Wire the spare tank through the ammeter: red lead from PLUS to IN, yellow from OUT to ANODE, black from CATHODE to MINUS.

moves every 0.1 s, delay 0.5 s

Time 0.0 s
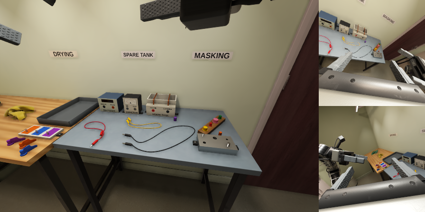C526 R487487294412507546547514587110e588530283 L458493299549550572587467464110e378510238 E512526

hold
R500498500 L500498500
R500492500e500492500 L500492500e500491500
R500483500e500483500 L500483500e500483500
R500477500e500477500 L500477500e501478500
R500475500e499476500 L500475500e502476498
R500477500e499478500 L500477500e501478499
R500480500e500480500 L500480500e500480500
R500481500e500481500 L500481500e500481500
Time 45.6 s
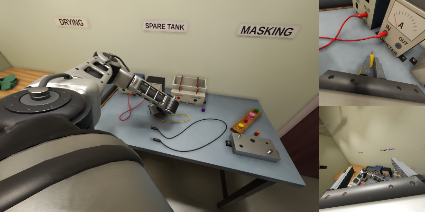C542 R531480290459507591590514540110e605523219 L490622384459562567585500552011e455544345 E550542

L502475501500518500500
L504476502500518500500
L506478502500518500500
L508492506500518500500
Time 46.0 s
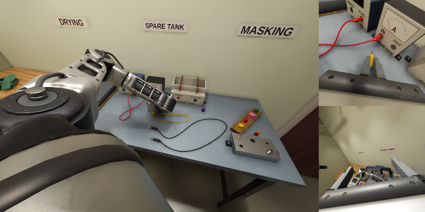C542 R531480290459507591590514540110e605523219 L490617384468562572591500541011e450542344 E550542

L510509511500518499500
L508519513500518500500
L505520512500518500500
L503515508500513500500
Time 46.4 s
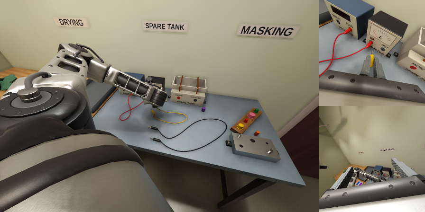C542 R531480290459507591590514540110e605523219 L491606384488562577599501514011e436537340 E550542

L501509504500508500500
L501504502
hold
hold
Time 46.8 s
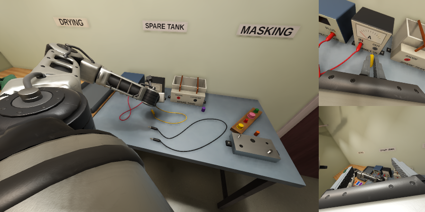C542 R531480290459507591590514540110e605523219 L495611389512562577599500484011e429536337 E550542

hold
hold
hold
hold
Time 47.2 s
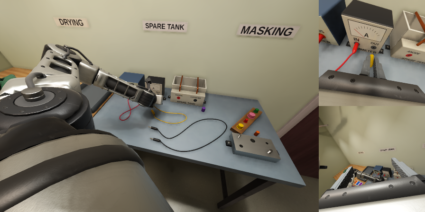C542 R531480290459507591591514540110e605523219 L495613390518562576597500477011e429536336 E550542

L501499504500502500500
L503499507501504500500
L502499508
L502500508500501499500
L502500508
L502500508
L502499506
hold
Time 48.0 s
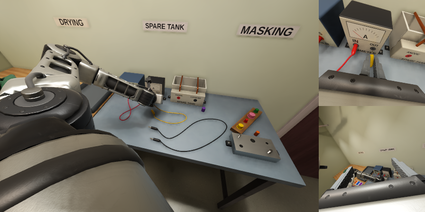C542 R531480290459507591591514540110e605523220 L496613392520562576597500474011e429536336 E550542

hold
hold
L502499507
L503499512
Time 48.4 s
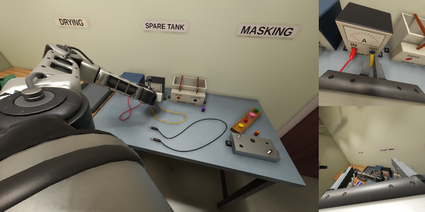C542 R531480290459507591591514540110e605523220 L497613396521562576596500473011e430536337 E550542

L504499513
L504499513e508498505
L504498512
hold
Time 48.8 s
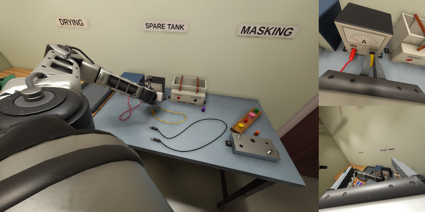C542 R531480290459507591591514540110e605523220 L497613396521562575596500474011e430536337 E550542

hold
L502498506
L501498501
L501498500
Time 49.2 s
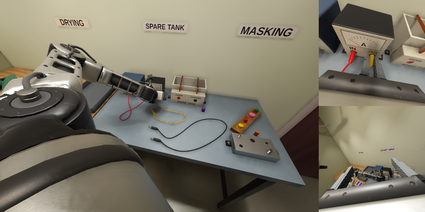C542 R531480290459507591591514540110e605523220 L498613399520563575596500474011e432536339 E550542

L501498499502501500500
hold
hold
L501499499501500500515
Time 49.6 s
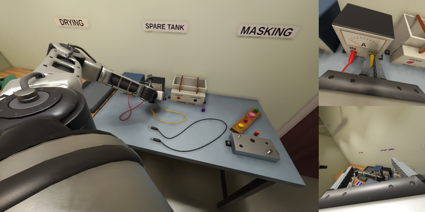C542 R531480290459507591591514540110e605523220 L497613398520563575597500474011e431536338 E550542

hold
hold
hold
L499498499500499500500
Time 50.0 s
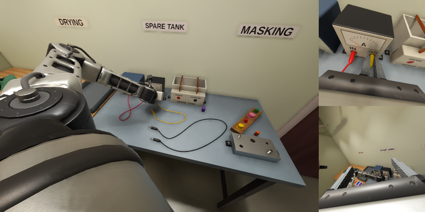C542 R531480290459507591591514540110e605523219 L497613398521562576596500474011e431536337 E550542

L499493496500496500500
L498486492500492499500
L496481486500487499500
L495479481501484500530
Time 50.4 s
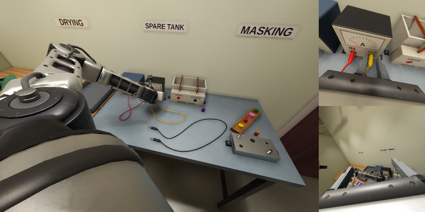C542 R531480290459507591591514540110e605523219 L498613398520561576596501474026e431536338 E550542

L495482477501483500500
L496489473501483500500
L496496471501483500500
L496502470500483501500
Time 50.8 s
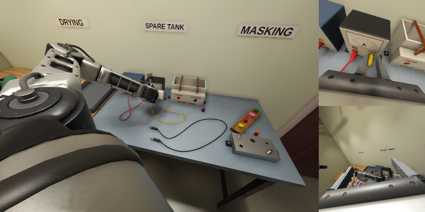C542 R531480290459507591590514540110e605523219 L497609395514561578598500482026e431536337 E550542

L496507471500483501500
L497513474501483500500
L497520479501483500500e534511509
L498521486501485501500e531511507
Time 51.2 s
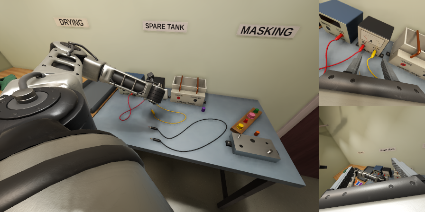C542 R531480290459507591591514540110e605523220 L495602384495560580600499507056e433535339 E550542

L499516493500489501500e522508504
L499510497500493500500
hold
L500501500
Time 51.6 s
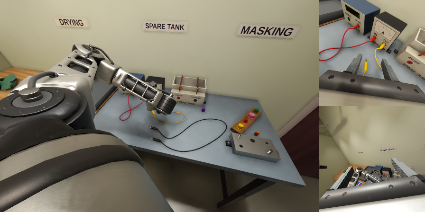C542 R531480290459507591591514540110e605523220 L493606372474559576595499532056e444538343 E550542

hold
hold
hold
hold
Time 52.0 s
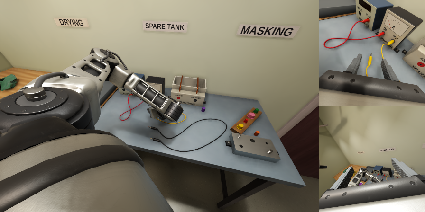C542 R531480290459507591591514540110e605523219 L493612369463559572589500546056e454542345 E550542

hold
L497508506500501500467
L494515510499502500500
L495518508499502500500
L498517504500502500500
L500514501
L500510500
L500506500
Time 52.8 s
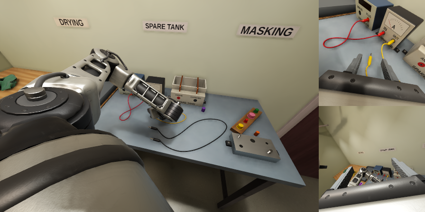C542 R531480290459507591590514540110e605523220 L492614370463559572589500545055e454542345 E550542

hold
hold
L500499500500500500477
hold
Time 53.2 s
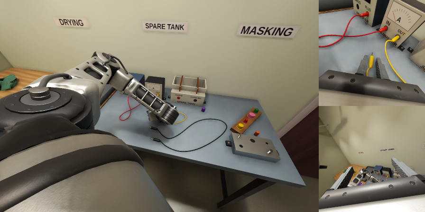C542 R531480290459507591591514540110e605523219 L491621372465559573590500543023e454545345 E550542

hold
hold
hold
hold
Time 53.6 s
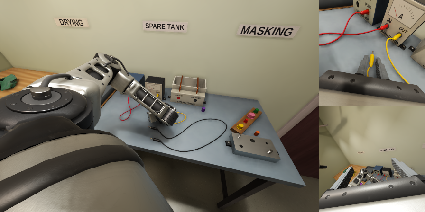C542 R531480290459507591591514540110e605523219 L491622372465559573590500543023e455545345 E550542

L500492500500503500500
L501482500500507500500
L506469501500511500500
L513461502500515500500
L525466504500517500500
L537477506500517500500
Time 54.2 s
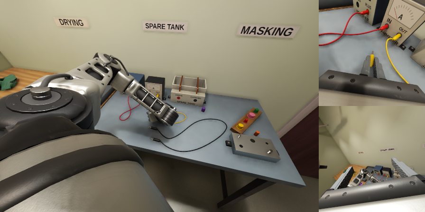C542 R531480290459507591590514540110e605523219 L491622372465559573590500543011e455545345 E550542

L546489507500517500500e517495505
L548497508501517500500e523496506
L546505510500517500500
L542512513500517499500
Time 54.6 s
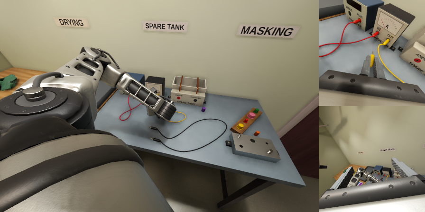C542 R531480290459507591590514540110e605523220 L495608373480559578597500525011e445538343 E550542

L531519515500515499500
L518522514500513500500
L508517510500509500500
L502510506
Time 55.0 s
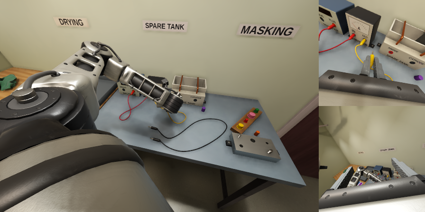C542 R531480290459507591591514540110e605523219 L512603376498559581600500503011e451537345 E550542

L500504502499501500500
hold
L499500500
hold
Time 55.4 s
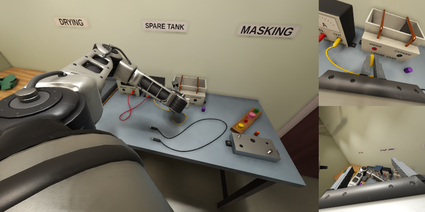C542 R531480290459507591591514540110e605523219 L526611382517559579598500479011e457539346 E550542

hold
hold
hold
L501500503501500500500
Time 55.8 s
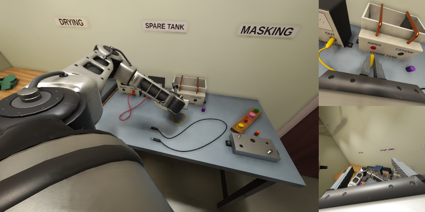C542 R531480290459507591591514540110e605523219 L527613383519560578597500476011e457540346 E550542

L501500506
L502500508
L502499508
L502499508
L502500508
L501500506
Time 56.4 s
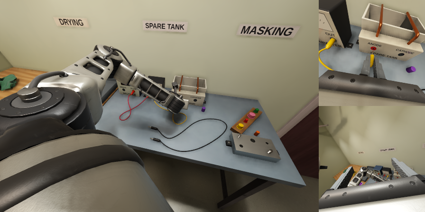C542 R531480290459507591591514540110e605523220 L527613384519559579597500477011e457540346 E550542

hold
hold
hold
L502500508
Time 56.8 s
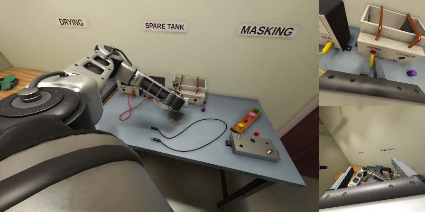C542 R531480290459507591591514540110e605523220 L528613388519559578597500476011e458540346 E550542

L503499513
L503499513
L503499515
L503500513
hold
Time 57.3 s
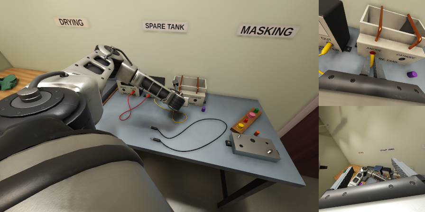C542 R531480290459507591591514540110e605523220 L528613388519559578597500476011e458540346 E550542

hold
L501499507
L500499502
L500499500
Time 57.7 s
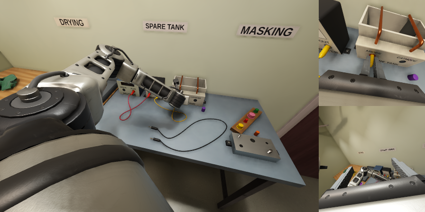C542 R531480290459507591591514540110e605523220 L529613391519560577597500476011e459540347 E550542

L500499499
hold
hold
L500499499501500499515
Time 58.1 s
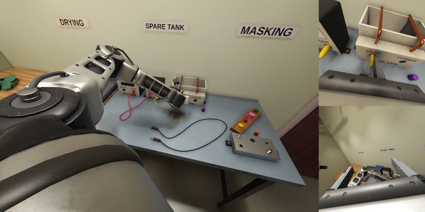C542 R531480290459507591591514540110e605523220 L528613391518560578597500477011e459539346 E550542

hold
hold
hold
L499498499500498500500
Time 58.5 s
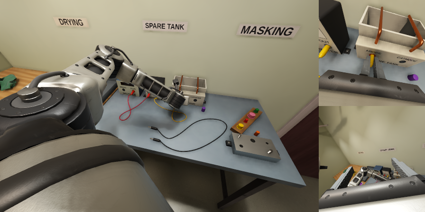C542 R531480290459507591590514540110e605523219 L528613390519559578597500477011e458540346 E550542

L499493496500495500500
L498486491499491500500e506494501
L495479485499486501500e509490502
L491479479499482501530
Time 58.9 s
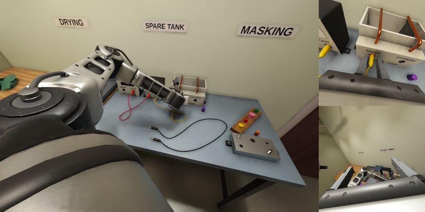C542 R531480290459507591591514540110e605523220 L528613390519558579597500477026e458540346 E550542

L489483475499481500500
L488488472499481500500
L487493470499481500500
L486498470499481500500
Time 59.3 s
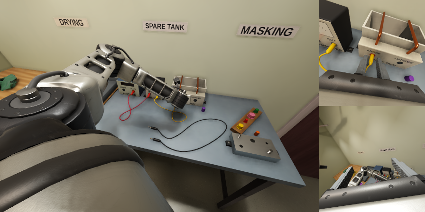C542 R531480290459507591590514540110e605523219 L527609387511559580599499487026e459539346 E550542

L486501470499481500500
L485502470499481500500
L485502469499482500500e517503498
L486502469499482500500e520496498
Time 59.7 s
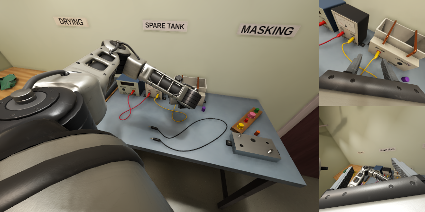C542 R531479290459507591590514540110e605522220 L522601374486561578598499518056e466537347 E550542

L486502469499481500500e520494498
L486502469499481500500e517496498
L486502470499481500500e516494498
L485502469499481500500e514493498
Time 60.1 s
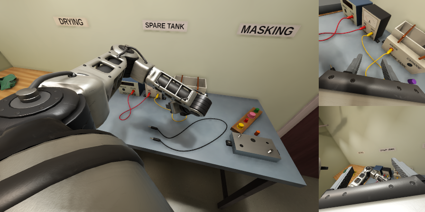C542 R531479290459507591590514540110e605523220 L516601363468562572591499542056e471539346 E550542

L486502469500481499500e511496498
L486503469500481499500e510496498
L486506470499481499500e510493498
L488510472499481499500e510493498
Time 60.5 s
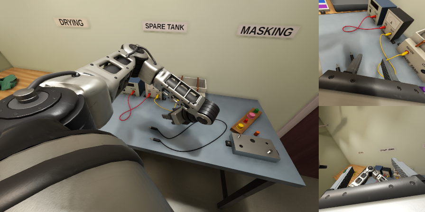C542 R531480290459507591591514540110e605523219 L510603349449562560576500565056e479539346 E550542

L489517475499481499500e507502498
L492519482499484499500
L496517491499489500500
L499511498500493500500
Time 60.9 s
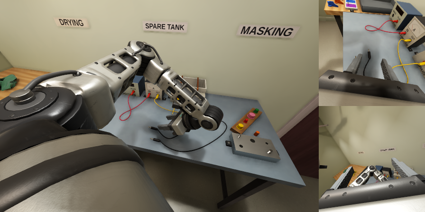C542 R531480290459507591590514540110e605523219 L504604335435563543555499584056e484536345 E550542

L500505500
hold
hold
hold
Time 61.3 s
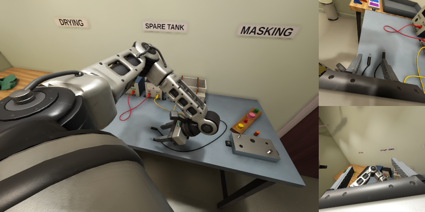C542 R531480290459507591590514540110e605523219 L500611326428564525532500595056e487537344 E550542

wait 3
L495507502500500500467
L491514503
L492517502499501500500
L496517501
L499514500
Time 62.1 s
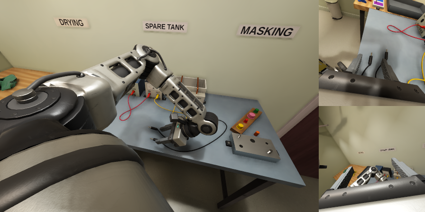C542 R531480290459507591591514540110e605523219 L500613326427564522528500596056e487539344 E550542

L500510500
hold
hold
L500500500500500500477
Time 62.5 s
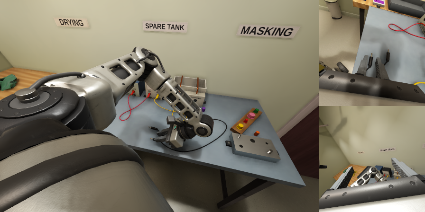C542 R531480290459507591591514540110e605523219 L497618327427564522529500596023e486541344 E550542

hold
hold
hold
hold
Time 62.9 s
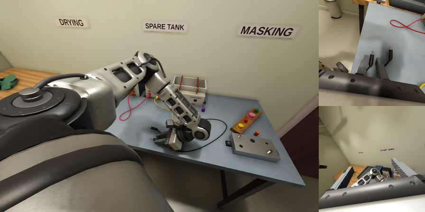C542 R531480290459507591591514540110e605523219 L497622327427564522529500596023e487544343 E550542

hold
L500494500500503500500
L501485500500507500500
L502474502500512500500
L505467505500517500500e499477503
L512467511501519500500e503477501
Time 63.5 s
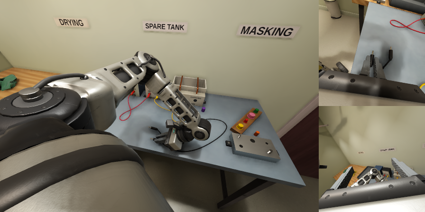C542 R531480290459507591590514540110e605523219 L497622327427564522529500596011e487544343 E550542

L519473517501519501500e506478500
L525483522500519501500
L528491525500519500500
L530496526500519500500
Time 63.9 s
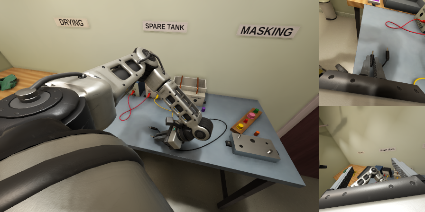C542 R531480290459507591590514540110e605523219 L497616327430565529539500592011e486540344 E550542

L530499526500519500500
L530500526500519499500
L531500526500519499500
L531500526500519500500e504491498
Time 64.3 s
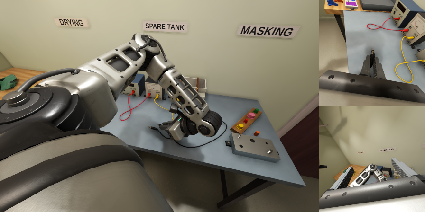C542 R531480290459507591591514540110e605523219 L505605334441564549564500577011e488531344 E550542

L530500525500519500500e504491498
L530500525500519499500e499496500
L531500526500519499500e492504503
L530500526500519500500e487511505
